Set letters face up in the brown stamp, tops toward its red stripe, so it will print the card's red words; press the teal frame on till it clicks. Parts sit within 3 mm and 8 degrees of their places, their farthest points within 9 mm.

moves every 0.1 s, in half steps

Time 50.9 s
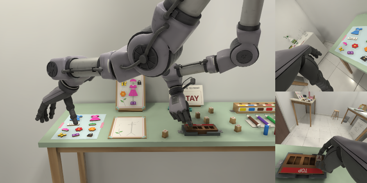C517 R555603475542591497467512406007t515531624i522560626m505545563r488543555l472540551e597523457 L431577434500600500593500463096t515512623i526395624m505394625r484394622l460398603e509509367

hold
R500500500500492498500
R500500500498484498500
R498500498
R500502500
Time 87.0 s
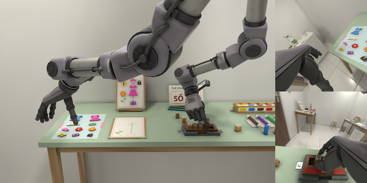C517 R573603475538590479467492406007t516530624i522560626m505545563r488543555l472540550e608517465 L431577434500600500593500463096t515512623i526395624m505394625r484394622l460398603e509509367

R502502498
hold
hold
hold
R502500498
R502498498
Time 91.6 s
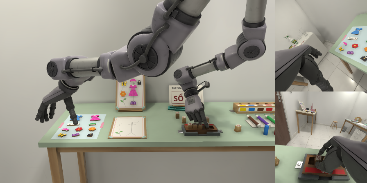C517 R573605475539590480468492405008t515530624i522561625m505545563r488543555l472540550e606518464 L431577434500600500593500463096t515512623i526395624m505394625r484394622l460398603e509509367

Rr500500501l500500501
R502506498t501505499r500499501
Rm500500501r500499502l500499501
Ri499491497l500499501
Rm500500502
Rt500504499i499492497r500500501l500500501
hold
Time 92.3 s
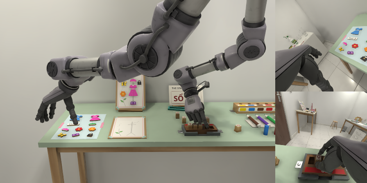C517 R573605475539590480469493405008t516530624i522561626m505545565r488542557l472540552e606518464 L431577434500600500593500463096t515512623i526395624m505394625r484394622l460398603e509509367

Rt500506499i499490497m500500501l500500501
R502502498t501513497i499484494
R502500498t501511497i499487495
R502498498t501503499i500497499
Rt501500500i500501500m500500499
R500498500t501500500i500502501
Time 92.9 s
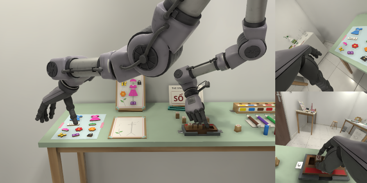C517 R573605475539590480468492405009t515529624i522561625m505545566r488542558l472540553e607518464 L431577434500600500593500463096t515512623i526395624m505394625r484394622l460398603e509509367

Rt501500500i500502500
Rt501499500i500502500
Rt500496500i500504500
Rt500493500i501507500m500499503r500499503l500499502
Rt500495500m500499506r500499505l500499504
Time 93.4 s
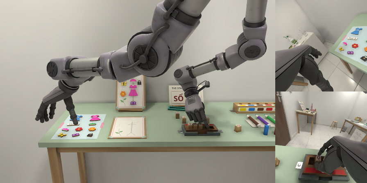C517 R573604475539590480468492405015t515525624i522567626m505544565r488542558l472539553e607518465 L431577434500600500593500463096t515512623i526395624m505394625r484394622l460398603e509509367

Rt500498500m500499507r500499505l500499504
R500494500i500501500m500500506r500499505l500499504
R502476500
R510458502502506500500l500499502
R532460505504526499500m500500501
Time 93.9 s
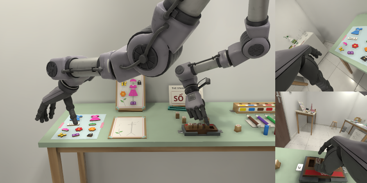C517 R574599475538590480467493406019t515523624i523570626m505544573r489540565l473538559e612515466 L431577434500600500593500463096t515512623i526395624m505394625r484394622l460398603e509509367

R552472506507544497500r500500501
R566484507507554497500
R568494505507558497500
R568498507509560495500
R570500507509560495500
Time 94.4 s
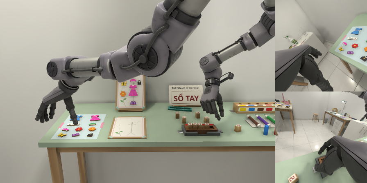C517 R590595476530591470427501432019t515523624i523570626m505543574r489540566l473537559e637494477 L431577434500600500593500463096t515512623i526395624m505394625r484394622l460398603e509509367

R569502509507558495500
R566504507505556493500
R562506506503554492500
R558512505503548492500
R548522504503538494500
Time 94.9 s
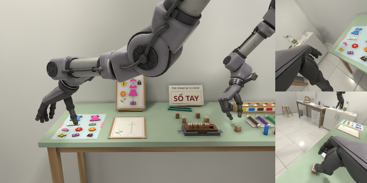C517 R607597478518591462403509477019t515523624i523570626m505543574r489540566l473537559e646478481 L431577434500600500593500463096t515512623i526395624m505394625r484394622l460398603e509509366

R534530502501526496500
R516530501500514498500
R502524500
hold
hold
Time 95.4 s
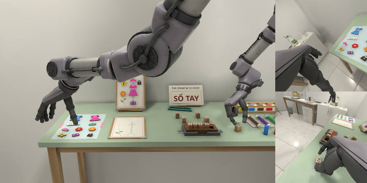C517 R611603478515591460401511490019t515523624i523570626m505543574r489540566l473537559e646484476 L431577434500600500593500463096t515512623i526395624m505394625r484394622l460398603e509509367

R502500500
hold
hold
hold
R494508499
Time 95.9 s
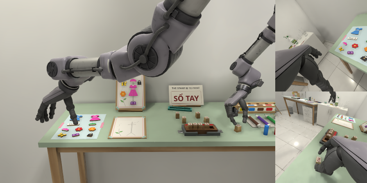C517 R611603478515591461401511489019t515523624i523570626m505543574r489540566l473537559e647484476 L431577434500600500593500463096t515512623i526395624m505394625r484394622l460398603e509509367

R490514496
R492518497
R498520502t500501500i500497500
R500516502t499505500i499494500
R500512500t499508500i499491500
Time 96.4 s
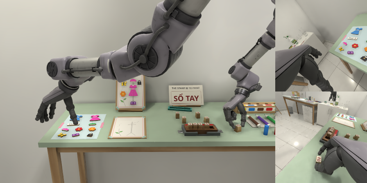C517 R610608477515591460401511489014t515526624i522566626m505543574r489540566l473537559e645489473 L431577434500600500593500463096t515512623i526395624m505394625r484394622l460398603e509509367

Rt500510500i500494500
Rt500504500i499494500
Ri500495499
Rt501508497i499487495m500500498r500500498l500500499
Rt502516494i499482492m500500497r500500497l500500497
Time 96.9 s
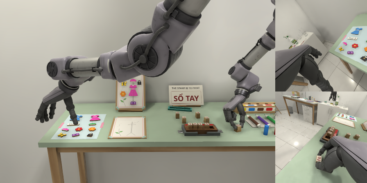C517 R610608477515591461401511489008t514529624i522560625m505543573r489540565l473537559e644490472 L431577434500600500593500463096t515512623i526395624m505394625r484394622l460398603e509509367

Rt503520493i499482492m500500497
Rt503521493m500500497r500500497
Ri499482493m500500497r500500497l500500498
R500496500m500500497l500500498
R500476500t505519494m500500497r500500497l500500498
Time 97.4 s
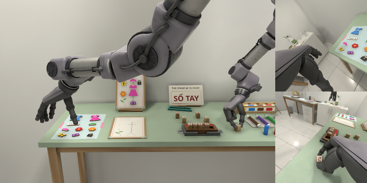C517 R610607477515591461401511489006t512531624i522560625m505544568r489540561l473537555e644490472 L431577434500600500593500463096t515512623i526395624m505394625r484394622l460398603e509509367

R496456501498502498500m500500497l500501498
R477444504495512493500
R455444503492520487500t506519494m500500497r500501497l500501498
R445462499493522483500
R450482498497522481500
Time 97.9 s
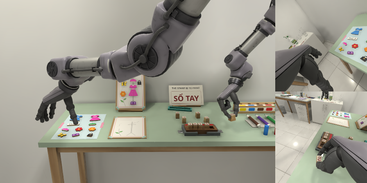C517 R601595478519587454403522502006t513531624i522560625m505544564r488541557l473538552e647476481 L431577434500600500593500463096t515512623i526395624m505394625r484394622l460398603e509509367

R456494495501524482500m500501498r500501499l500501499
R458498497503530482500
R462498500507534485500
R463500502508538487500
R467500503510544489500
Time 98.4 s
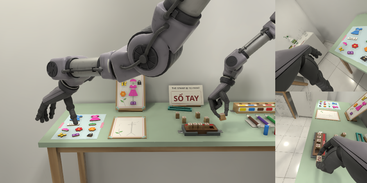C517 R591594478518586452411535528007t514531624i522560625m505545562r488542556l472539552e650480474 L431577434500600500593500463096t515512623i526395624m505394625r484394622l460398603e509509367

R469500501511550492500
R477500502511554494500
R482500501512554498500
R488500500512556498500
R494502497510558500500
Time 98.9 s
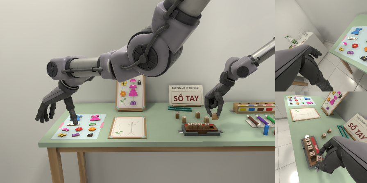C517 R583594478497591458442533574007t514531624i522560625m505545562r488542556l472539552e655488456 L431577434500600500593500463096t515512623i526395624m505394625r484394622l460398603e509509367

R499504496510558502500
R503504492512558502500
R506502489512560502500
R506502487511558506500
R508502487513558508500
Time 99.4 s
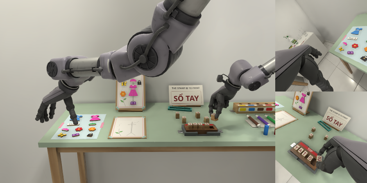C517 R583594477475594475489523597007t514531624i522560625m505545562r488542556l472539552e655493435 L431577434500600500593500463096t515512623i526395624m505394625r484394622l460398603e509509367

R508500485513556510500
R502500486512552512500
R496502489514546514500
R489514492512536514500
R489528494510526512500
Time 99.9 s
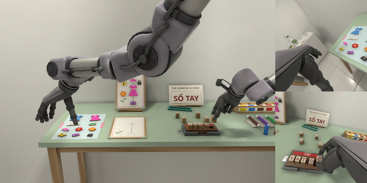C517 R582596474459591500528513595007t514531624i522560625m505545562r488542556l472539552e650498420 L431577434500600500593500463096t515512623i526395624m505394625r484394622l460398603e509509367

R494530497505514505500
R500524500
R502514502
hold
hold
hold
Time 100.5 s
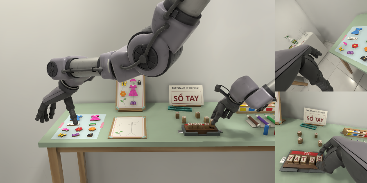C517 R582601474458591503531512594007t514531624i522560625m505545562r488542556l472539552e647502419 L431577434500600500593500463096t515512623i526395624m505394625r484394622l460398603e509509367

hold
R500502500
R499504504
R499504504
R500506502
R500508500t506520494r500501500l500501499
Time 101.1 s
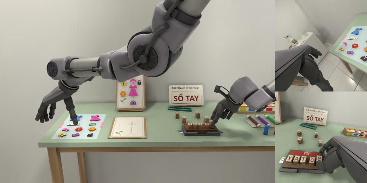C517 R582602475458591503531512594007t514531624i522560625m505545562r488542556l472539552e646502419 L431577434500600500593500463096t515512623i526395624m505394625r484394622l460398603e509509367

R500508500
R500508500
R500508500
R500510500
R500496500
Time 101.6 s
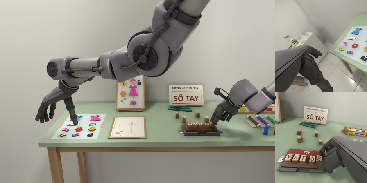C517 R582604475458591503531512594007t515531624i522560626m505545562r488543556l472540551e645504420 L431577434500600500593500463096t515512623i526395624m505394625r484394622l460398603e509509367

R500492500
hold
hold
hold
hold
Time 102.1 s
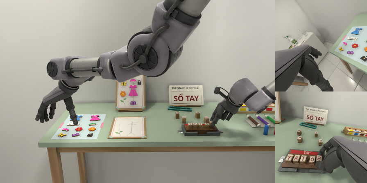C517 R582603475458591503531512594007t515531624i522560626m505545562r488543556l472540551e646503419 L431577434500600500593500463096t515512623i526395624m505394625r484394622l460398603e509509367

R500500502500498498500
R500498502501494494500
R500498500501494492500
R500500500
R498504500
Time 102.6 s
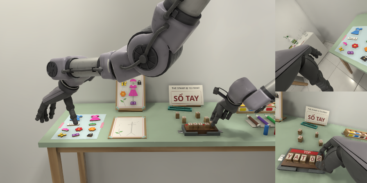C517 R582603475462592502529510595007t515531624i522560626m505545562r488543556l472540551e645503419 L431577434500600500593500463096t515512623i526395624m505394625r484394622l460398603e509509367

R500508500
R500508500
R500508500
R500508500t503519493
hold
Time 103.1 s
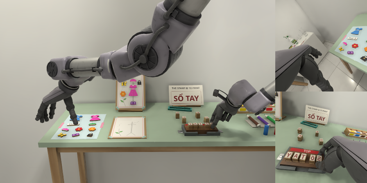C517 R582605475462592502529510595007t515531624i522560626m505545562r488543556l472540551e644504420 L431577434500600500593500463096t515512623i526395624m505394625r484394622l460398603e509509367

hold
Rt504518494
Rt503513497i499490497m500500501
Rt502495502i501510502m500500503r500499501l500500501
Rt500476503i502528503m500499506r500498504l500499503
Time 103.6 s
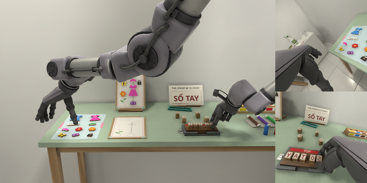C517 R582605475462592502529510595011t515529625i522564627m505544564r488543557l472540551e644504419 L431577434500600500593500463096t515512623i526395624m505394625r484394622l460398603e509509367

Rt499461500i504540500m500500506r500499505l500499504
Rt500464497i503532499m500500506r500497507l501497506
Rt501477496i503525496m500500506r500499507l501498506
Ri501510497m500499505r500499505l500499504
Rt500497499l500500502
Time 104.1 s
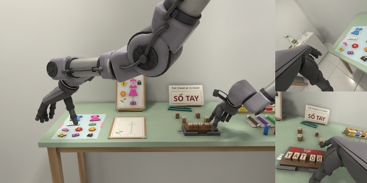C517 R582605475462592502529510595070t515488623i526604625m505543574r489540566l473538559e644505419 L431577434500600500593500463096t515512623i526395624m505394625r484394622l460398603e509509367

Rm500500501l500500501
R500496502t500502501i500498501
R499474508
R495452519501502496500t500505501i500495501
R487456553502502490500t500509502i500493502r500500499
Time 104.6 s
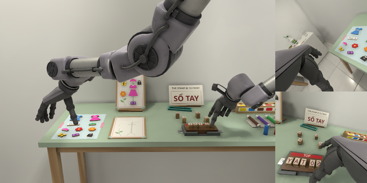C517 R581598478464593502530509595066t515491624i525601626m505544574r489540566l473537559e646503420 L431577434500600500593500463096t515512623i526395624m505394625r484394622l460398603e509509367

R478472586500504486500t500503501i500499500r500499500
R473486603501504484500t500503500i500498499r500499500
R473494605501504482500t500499500i500499500r500500501
R475500603501504480500t500507501i500492501m500500498r500501498l500500498
R475498605501504480500t500499499i500499500m500500501r500501500l500501500
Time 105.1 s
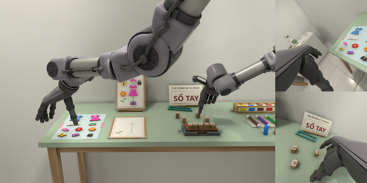C517 R575596503477597503533505594060t515496625i525597626m505544574r489540566l473537559e639509441 L431577434500600500593500463096t515512623i526395624m505394625r484394622l460398603e509509367

R472498607499506482500t500502499i500498499m500500501l500500501
R473498603499506482500t500500499i500499499m500500501l500500501
R473500605501504482500t500503500i500497500
R475504601501504482500t500505500i500495500
R480524588501504484500i500495499
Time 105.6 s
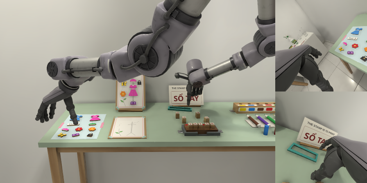C517 R568597535495600503538499592051t515501625i524591626m505544574r489540566l473538559e621514460 L431577434500600500593500463096t515512623i526395624m505394625r484394622l460398603e509509367

R483544568500504488500t500505498i500496498
R488554537501502492500t500504496i500495493
R496554512t500505493i500496493
R500546500t500505493i500496493
R500532498t500505493i500497495
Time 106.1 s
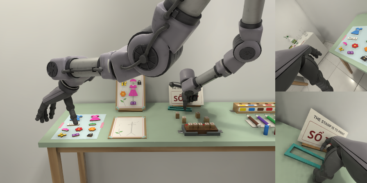C517 R567610542500600503539497592039t516509617i524583617m505544574r489540566l473538559e602520463 L431577434500600500593500463096t515512623i526395624m505394625r484394622l460398603e509509367

R498516500t500503500i500497499
R500506498500500500500t500508500i500492498m500500497r500500498l500500498
Rt500501500i500499500m500500499r500499500l500500501
Rt500505498i500496499m500500498r500500498l500500499
Rt499496498i500503498m500500502r500500501l500500501
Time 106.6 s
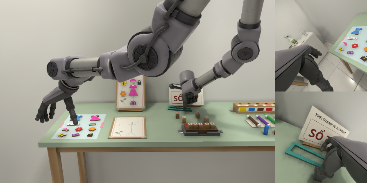C517 R567611542500600503539497592031t516515615i524578615m505544572r489540565l473538559e600520463 L431577434500600500593500463096t515512623i526395624m505394625r484394622l460398603e509509367

Rt500500494i500500496
Rt500501499i500499499m500500501r500500501
Rt500499499i500501499
Rt499500500i500500499
Rt500504498i500496498m500500498r500500498l500500499
Rt500500498i500500498m500500501r500500501l500500501
Rt500500499i500499500m500500501r500500501l500500501
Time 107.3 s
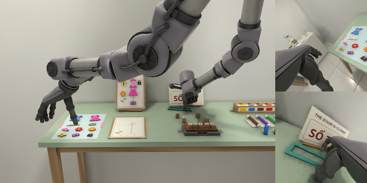C517 R567611542500600503539497592029t515516611i524576611m505544574r489540565l473538560e600520463 L431577434500600500593500463096t515512623i526395624m505394625r484394622l460398603e509509367

Rt500504499i500496498m500500499r500500499l500500499
Rt500499500i500501500m500500501r500500501l500500499
Rt501504500i500497499m500500499r500500499
Rt500498498i500503500m500500501r500500501l500500501
hold
hold
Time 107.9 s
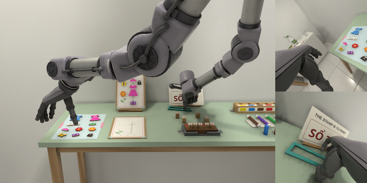C517 R567611542500600503539497592029t516516609i524576610m505544574r489540566l473538560e600520463 L431577434500600500593500463096t515512623i526395624m505394625r484394622l460398603e509509367

R498502500t500499499
R496506497
R496508497498500500500
R498510498
R500512500
